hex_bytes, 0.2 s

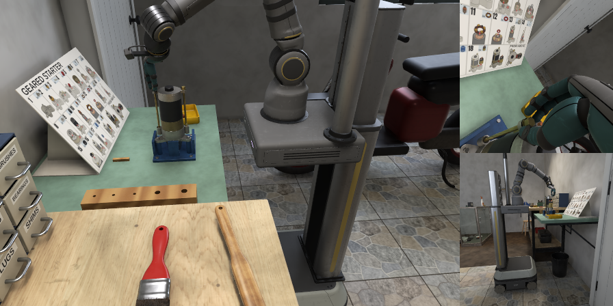R -220 335 901, 1 100 0, -38 0 92, 14, tips 12 26 104, 20 52 105, 6 53 105. Base. Camera 1379, 0 53 85, 100 0 0

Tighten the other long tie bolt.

7F98018037F38042A6D4D800800800800800800800800800800800800
